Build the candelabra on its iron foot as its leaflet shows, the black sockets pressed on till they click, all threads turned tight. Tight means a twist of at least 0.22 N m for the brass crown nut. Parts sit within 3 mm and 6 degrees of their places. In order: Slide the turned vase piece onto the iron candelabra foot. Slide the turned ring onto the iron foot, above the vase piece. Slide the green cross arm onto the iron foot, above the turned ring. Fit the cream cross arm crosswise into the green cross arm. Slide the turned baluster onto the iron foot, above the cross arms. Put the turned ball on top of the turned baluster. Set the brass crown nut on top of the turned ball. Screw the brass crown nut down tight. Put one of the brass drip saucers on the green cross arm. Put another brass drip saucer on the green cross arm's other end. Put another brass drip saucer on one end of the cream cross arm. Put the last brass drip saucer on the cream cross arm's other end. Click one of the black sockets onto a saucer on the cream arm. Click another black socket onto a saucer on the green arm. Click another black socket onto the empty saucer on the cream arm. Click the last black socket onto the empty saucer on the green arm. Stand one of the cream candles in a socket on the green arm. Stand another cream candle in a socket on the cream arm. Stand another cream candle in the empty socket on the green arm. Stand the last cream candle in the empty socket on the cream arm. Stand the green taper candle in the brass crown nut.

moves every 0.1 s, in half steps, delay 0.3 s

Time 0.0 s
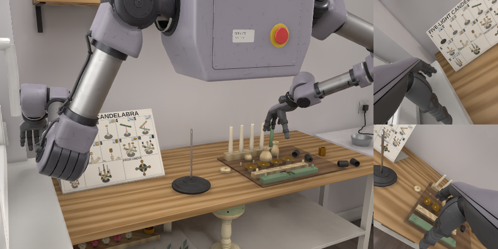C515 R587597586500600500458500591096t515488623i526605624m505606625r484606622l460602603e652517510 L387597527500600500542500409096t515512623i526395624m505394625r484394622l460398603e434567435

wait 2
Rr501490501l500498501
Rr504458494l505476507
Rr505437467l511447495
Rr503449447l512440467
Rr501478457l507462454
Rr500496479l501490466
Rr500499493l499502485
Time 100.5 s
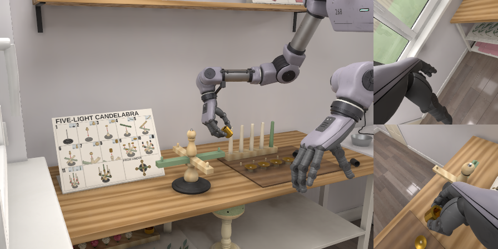C515 R537599604562579502447543427028t515524624i522567626m505567625r488543555l472540551e597541617 L573579433517597486598484511096t515512623i526395624m505394625r484394622l460398603e664548458

R431446455479446542500
R436446458481446542500
R445452463482452540500
R459464473487460531500
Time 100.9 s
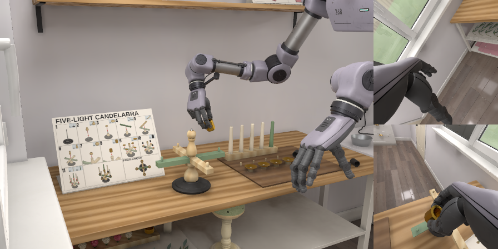C515 R520588594532595506473515405028t514525624i522567626m505567625r488543555l472540551e587540611 L573579433517597486598484511096t515512623i526395624m505394625r484394622l460398603e664548458

R473488482492472522500
R486510490496484511500
R497514496499494504500
hold
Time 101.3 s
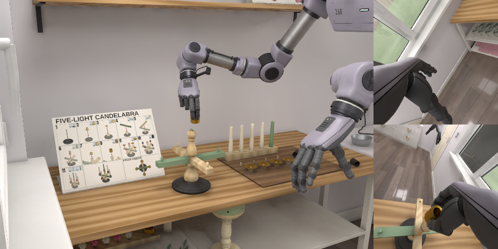C515 R508579587504600501504501400028t514524624i522567626m505567625r488543555l472540551e581538608 L573579433517597486598484511096t515512623i526395624m505394625r484394622l460398603e664548458

hold
R500500500500500500500
hold
R500500502
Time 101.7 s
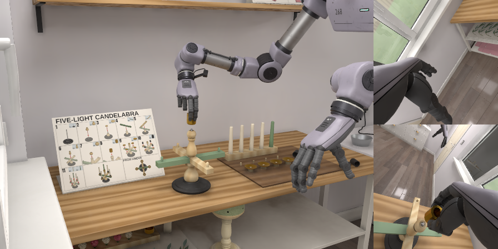C515 R507581586501600500509500400028t514524624i522567626m505567625r488543555l472540551e580538607 L573579433517597486598484511096t515512623i526395624m505394625r484394622l460398603e664548458

R499504508500500498500
R500506512499500496500
R500506512
R500508512500500498500
R499508508500500498500
R499508504
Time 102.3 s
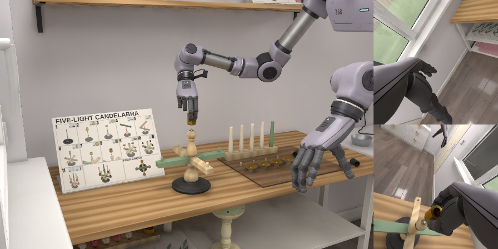C515 R507582588503600500509499400028t514524624i522567626m505567625r488543555l472540551e580537607 L573579433517597486598484511096t515512623i526395624m505394625r484394622l460398603e664548458

R498514502
R500518500
R500516500
R500514500
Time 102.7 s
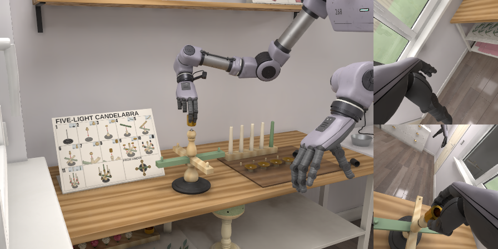C515 R507584589504600499509499400028t514524624i522567626m505567625r488543555l472540551e579537607 L573579433517597486598484511096t515512623i526395624m505394625r484394622l460398603e664548458

R500510500
R500506500
R500506500
hold
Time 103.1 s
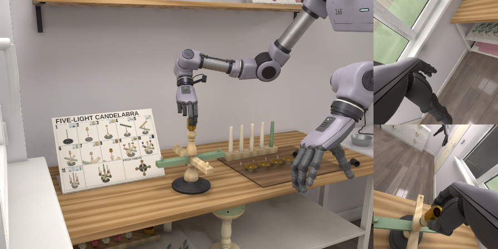C515 R507588589504600499509499400028t515525624i522567626m505567625r488543555l472540551e579537607 L573579433517597486598484511096t515512623i526395624m505394625r484394622l460398603e664548458

hold
R498504500500532500500
R498500500500566500500
R498500500502594500500
R498502500500608500500
R498502500500616502500
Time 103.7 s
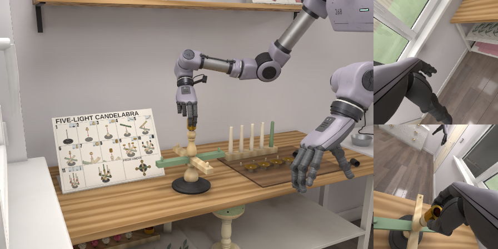C515 R507588589504600499493499400028t515525624i522567626m505567625r488543555l472540551e585539610 L573579433517597486598484511096t515512623i526395624m505394625r484394622l460398603e664548458

R498502500500620502500
R496502501500620502500
R496502501500618502500
R496502501502620502500
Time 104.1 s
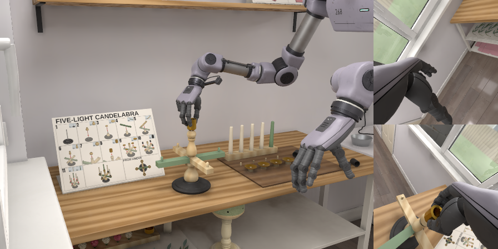C515 R506588589503600497425500434028t515524624i522567626m505567625r488543555l472540551e604546610 L573579433517597486598484511096t515512623i526395624m505394625r484394622l460398603e664548458

R496502503502618502500
R496502503502618502500
R498500502504620499500t504528491i499487496m500489496
R498500502504618499500
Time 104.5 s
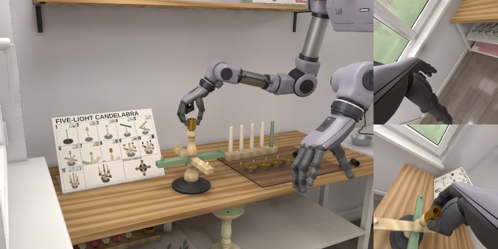C515 R506588589499600495401500514028t515523624i522566626m505566625r488543555l472540551e611552587 L573579433517597486598484511096t515512623i526395624m505394625r484394622l460398603e664548458

R498500502504620499500
R498500502502620500500
R498500502502616500500
R498500500502602500500
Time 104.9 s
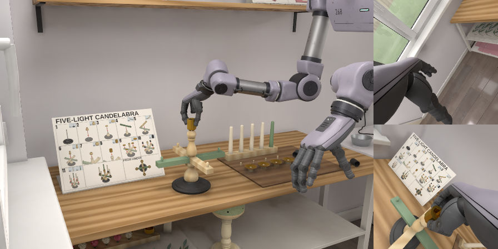C515 R506588589496600498446500584028t514523624i522565626m505566625r488543555l472540551e600550569 L573579433517597486598484511096t515512623i526395624m505394625r484394622l460398603e664548458

R498498500502584500500
R498496500502546498500
R498492500500516498500
R498492502500504500500
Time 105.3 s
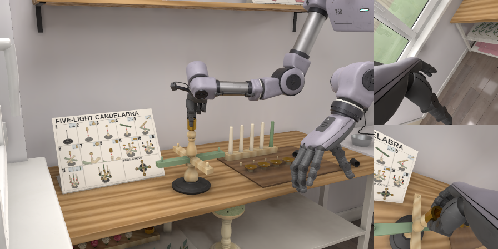C515 R506588590496600501521500598028t513524624i522566626m505567625r488543555l472540551e582543565 L573579433517597486598484511096t515512623i526395624m505394625r484394622l460398603e664548458

hold
hold
R498496500t503514497i500493498m500494498
R498500500t501500500i500499500m500499500
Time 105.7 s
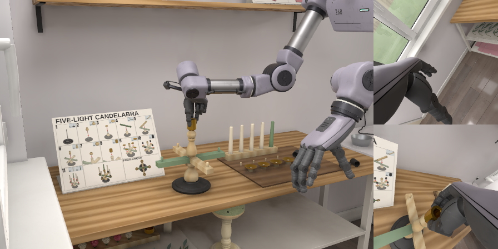C515 R506588590497600502534499594028t514524624i522566626m505567625r488543555l472540551e580542565 L573579433517597486598484511096t515512623i526395624m505394625r484394622l460398603e664548458

Rt500499500i500501500m500501500
hold
Rt500500499i500501500m500501500
Rt500499500i500501500m500501500
Rt500495500i500505500m500505500r500500501
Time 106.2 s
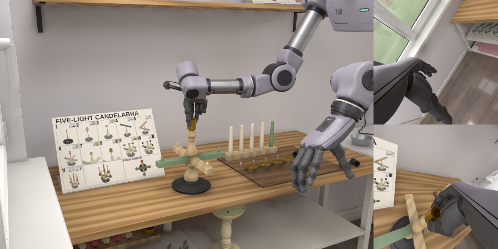C515 R506587590496600502534499594032t514522624i522568626m505569626r488543555l472540551e580542565 L573579433517597486598484511096t515512623i526395624m505394625r484394622l460398603e664548458

Rt501494500i501508499m500507499r500498505l500499504
Rt501497500m500505499r500497506l501497505
Rt501500501i500503500m500502500r500498507l501498506
Rt500502500r500500505l500499505
R500500500500496498500r500500504
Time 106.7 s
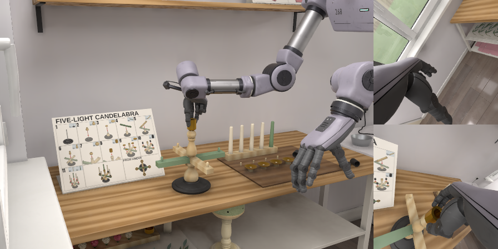C515 R506588590496600502534499594044t515516624i523575625m505575625r489541560l473539554e580542565 L573579433517597486598484511096t515512623i526395624m505394625r484394622l460398603e664548458

R500500498497470496500t500501500l500500502
R500500498497440492500
R502502498497412494500
R500500498498394498500
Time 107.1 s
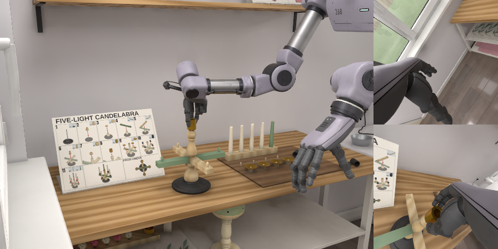C515 R505587590498600501526499597042t515518624i523575626m505576626r489540565l473538559e582543565 L573579433517597486598484511096t515512623i526395624m505394625r484394622l460398603e664548458

R502502500500388500500
R502500500500384502500
R502500500498386502500
R500500502498388502500
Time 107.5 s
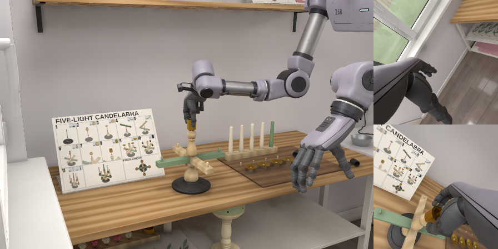C515 R506588589501600500455501589042t515518624i523575626m505576626r489540566l473537559e598549568 L573579433517597486598484511096t515512623i526395624m505394625r484394622l460398603e664548458

R500498502498384502500
R500498502498384502500
R500498500496384501500
R500500500496386499500
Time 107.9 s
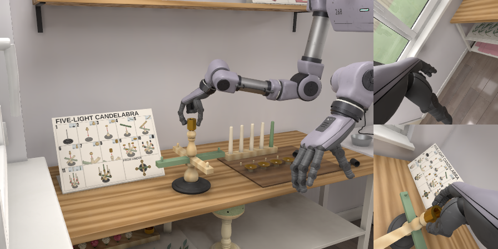C515 R506588589501600501403501526042t515518624i523575626m505576626r489540566l473537559e609552583 L573579433517597486598484511096t515512623i526395624m505394625r484394622l460398603e664548458

R500498502496386501500
R502498502496386499500
R500498502496386499500
R498496500496386499500
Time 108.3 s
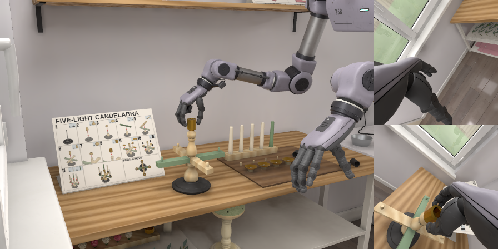C515 R506588589500600502417501444042t515518624i523575626m505576626r489540566l473537559e605547607 L573579433517597486598484511096t515512623i526395624m505394625r484394622l460398603e664548458

R498496502498384498500
R498496500498386498500t500502500i500497500m500498500
R498496498497402496500t500505500i499494500m500495500
R500496498499422496500t500506500m500493500
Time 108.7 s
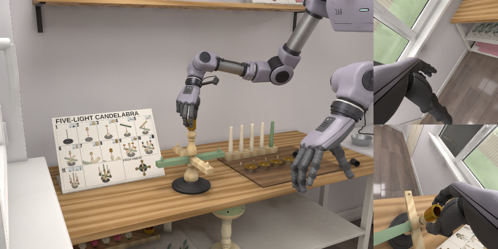C515 R506588590499600501486501401042t515518624i523575626m505576626r489540566l473537559e587540611 L573579433517597486598484511096t515512623i526395624m505394625r484394622l460398603e664548458

R500498500500454498500i499494500
Rt500504500i500499500m500494500
R502498502502498498500t500504500m500498500
Rt501506499i499493499m500496499
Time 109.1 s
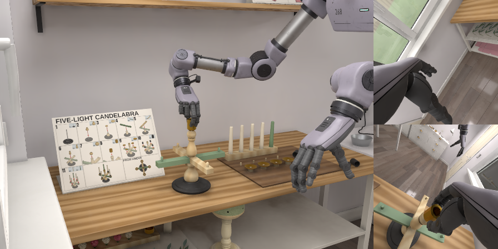C515 R506588589499600499541500409031t515524624i523571626m505569626r489540566l473537559e572535601 L573579432517597486598484511096t515512623i526395624m505394625r484394622l460398603e664548458

R500500502t502521493i499484496m500489495r500500498l500500498
R500500502500506498500t504533487i498479493m500483492r500500497
R500500502500530500500t504535486i498479493m500482492l500500497
R500500502502560500500r500500497
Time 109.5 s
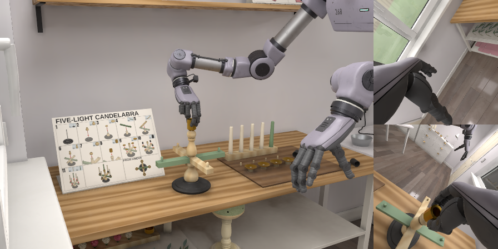C515 R506588589500600500542500409028t515525624i523570626m505568626r489540565l473537559e571535600 L573579433517597486598484511096t515512623i526395624m505394625r484394622l460398603e664548458

R500500502502588500500t505533487r500500497l500500498
R500500502500606500500t506532488m500483493l500500498
R500500500500614502500t506529489i498481494m500485494r500501497l500500498
R500502500500616502500t505527490i499483495m500486495l500501498
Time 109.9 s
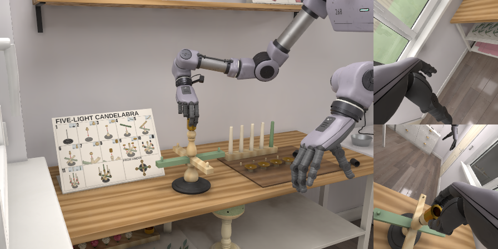C515 R506588590501600501504501400027t513526624i522569626m505567625r489540561l473537556e581538608 L573579433517597486598484511096t515512623i526395624m505394625r484394622l460398603e664548458

R500502500498616502500t504526491m500487495r500501497l500501498
R500500500498616502500t504525492i499485496m500488496r500501498l500501498
R500500498500618502500t504524492m500489496
R498502498502614502500r500501499l500501499
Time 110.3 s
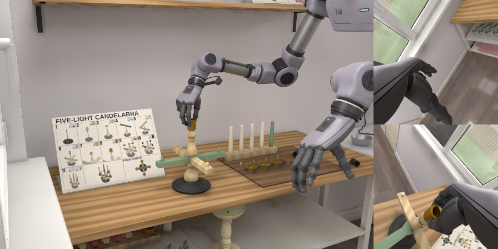C515 R506588590501600500429501430027t514526624i522569626m505567625r488541558l473538553e602545611 L573579433517597486598484511096t515512623i526395624m505394625r484394622l460398603e664548458

R498500498502614502500t503524493i499486497r500501499l500501499
R498500498502616500500t503525492i499486496r500501499
R498500498502618500500t504528491i499485496l500501499
R498500498502618502500t504527491i499486496
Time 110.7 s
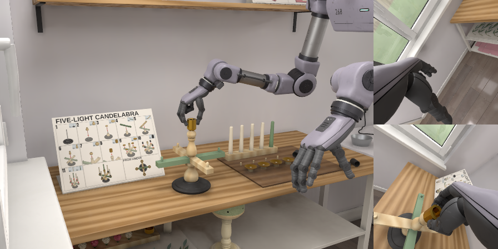C515 R506588590501600499400501506027t515525624i522568626m505566625r488542556l472539551e610552590 L573579433517597486598484511096t515512623i526395624m505394625r484394622l460398603e664548458

R498500498502616502500
R496500499502616500500
R496500499502616498500
R494500499502614500500
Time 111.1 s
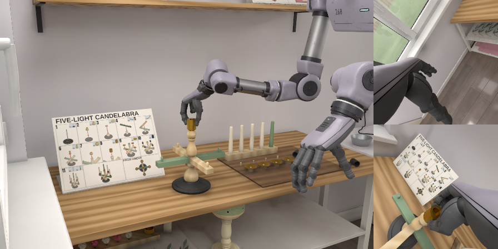C515 R506588590500600499439501579027t514524624i522568626m505566625r488543556l472540551e603551571 L573579433517597486598484511096t515512623i526395624m505394625r484394622l460398603e664548458

R496498499502598500500
R496498499502578500500t505520494i499490497m500492497
R494498501502546498500t502507499i500496499m500497499
Rt500499500i500499500m500499500
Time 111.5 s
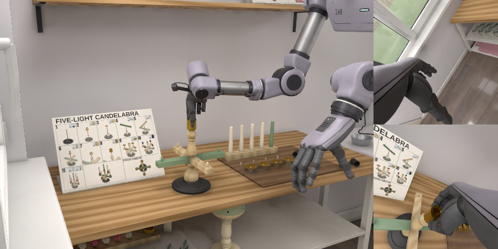C515 R506588589499600499514501599027t512525624i522568626m505567625r488543556l472540551e584544566 L573579433517597486598484511096t515512623i526395624m505394625r484394622l460398603e664548458

R496498501500504500500i500501500m500500499
Rt501499500m500500499
Ri500501500m500501500
Rt501497500i500503500m500502500
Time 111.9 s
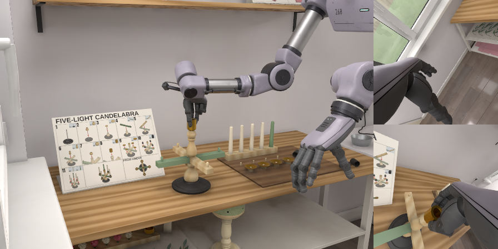C515 R506588590500600500534500594031t512523624i522569626m505568625r488543556l472540551e579541566 L573579433517597486598484511096t515512623i526395624m505394625r484394622l460398603e664548458

Rt502494500i501506500m500506500r500499503l500499502
Rt502495500m500507500r500499505l500499504
Rt502498500m500505500r500499505l500499504
Rm500501500r500499506l500499505
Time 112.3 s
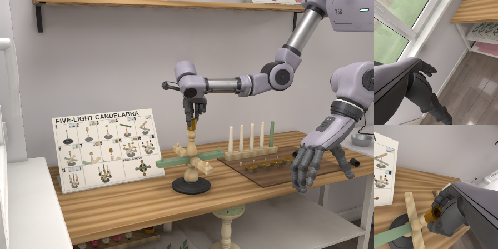C515 R506588590500600500534500594037t513520624i523573626m505571625r488543556l472540551e578541566 L573579433517597486598484511096t515512623i526395624m505394625r484394622l460398603e664548458

Rr500499505l500499504
Rr500499504l500499504
hold
hold
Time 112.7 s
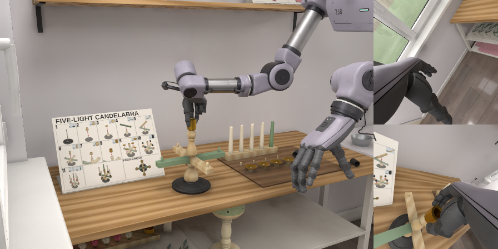C515 R506588590500600500534500594043t515518624i523576626m505576625r489541564l473538557e578541566 L573579433517597486598484511096t515512623i526395624m505394625r484394622l460398603e664548458

R500500500500470500500
R500500500500436500500
R504502499498410500500
R502502500498394500500
R502502500500386502500
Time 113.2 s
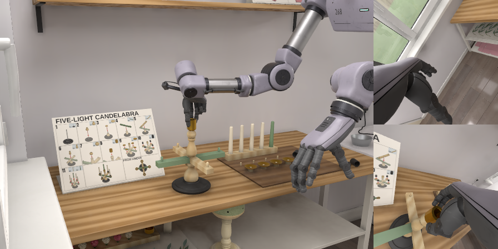C515 R505588590500600500520500598043t515518624i523576626m505575625r489540565l473538559e584544566 L573579433517597486598484511096t515512623i526395624m505394625r484394622l460398603e664548458

R502500500500384502500
R502498500500386502500
R500498500498384502500
R502500502498384502500
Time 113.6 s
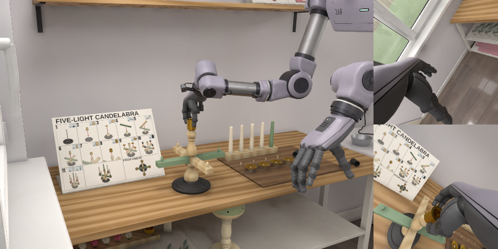C515 R506588589501600500446501584043t515518624i523576626m505575625r489540565l473538559e602550571 L573579433517597486598484511096t515512623i526395624m505394625r484394622l460398603e664548458

R502498502498386502500
R500498500498386500500
R500498500498386500500
R500498500496382501500
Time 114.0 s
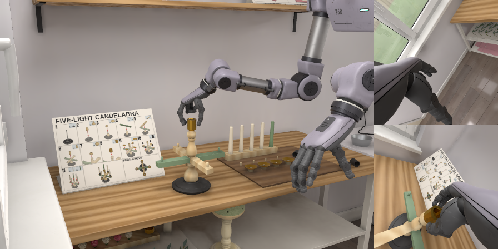C515 R506588590501600501401501515043t515518624i523576626m505575625r489540565l473538559e610552590 L573579433517597486598484511096t515512623i526395624m505394625r484394622l460398603e664548458

R502500502496386499500
R500498502496384499500
R498496500496384499500
R498496500496382499500
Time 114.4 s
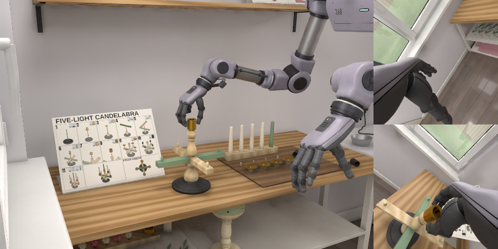C515 R507588589500600502423501437043t515518624i523576626m505575625r489540566l473538559e602545610 L573579433517597486598484511096t515512623i526395624m505394625r484394622l460398603e664548458

R498496500498388498500t500501500i500497500m500498500
R500496498498400498500t500505500i499494500m500495500
R500496498498418498500t500506500m500494500
R500498498500452498500t500509500i499494499m500495500
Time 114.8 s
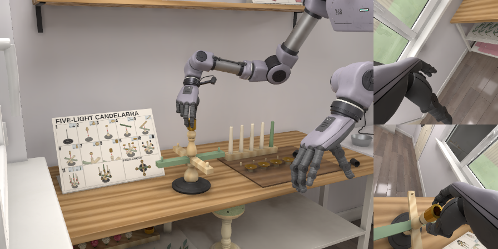C515 R506588590500600501495501400043t515518624i523576626m505575625r489540566l473538559e582538608 L573579433517597486598484511096t515512623i526395624m505394625r484394622l460398603e664548458

R500498500502482498500t500504500i500499499m500498500
Rt500499500m500501500
Rt501513496i499491498m500492497r500500499l500500499
Rt503527490i499483496m500485494r500500497l500500497
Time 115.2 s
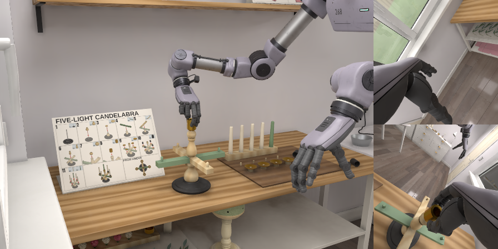C515 R506588590500600500542500409031t515524624i523571626m505570625r489540566l473538559e571535601 L573579433517597486598484511096t515512623i526395624m505394625r484394622l460398603e664548458

R500500500500506500500t503528491
R500500500500530500500t503527491i499484496m500486495r500500497
R500500500500560500500m500486495r500500497l500500498
R500502500500590502500t503528490l500500498
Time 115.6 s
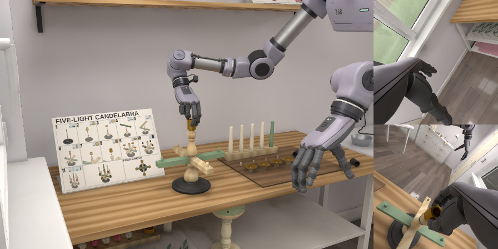C515 R506588590500600500542500409028t515526623i522569625m505569625r489540564l473538557e571535601 L573579433517597486598484511096t515512623i526395624m505394625r484394622l460398603e664548458

R500502500500608502500t504532487i499482494m500484493r500500497l500500498
R500502500500612500500t505536485i498480494m500482493l500501498
R498502500500616500500t505537483i498479493m500481492r500501497l500501498
R498502500500616502500t505537484l500501498
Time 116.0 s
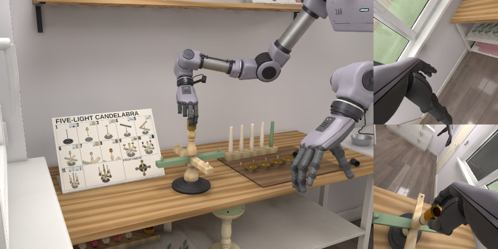C515 R507588590500600501494501400027t514527624i522569625m505569625r489540560l473538555e587540611 L573579433517597486598484511096t515512623i526395624m505394625r484394622l460398603e664548458

R498502498501616504500t505536485i498480494m500482493r500501498l500501498
R498502498501616504500t505534486i498481494m500483494r500501499
R498502500502616502500t504532487i499483495m500485494r500501499l500501499
R496502501502614500500t504530489i499484496m500487495r500501499
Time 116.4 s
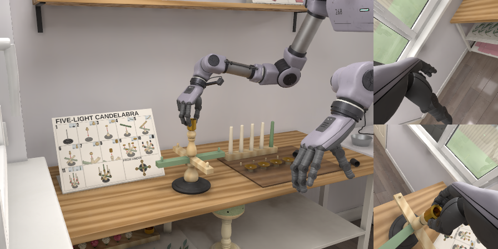C515 R507588589501600500422501438027t515527624i522569625m505568625r488541557l473539552e605547607 L573579433517597486598484511096t515512623i526395624m505394625r484394622l460398603e664548458

R496502501502618500500t503528490i499485496m500488495
R496502501504616499500t503527491i499487496m500489496
R496502501504616499500t503525491i499488496m500490496
R498502500504614499500t504525492i499489497m500490497
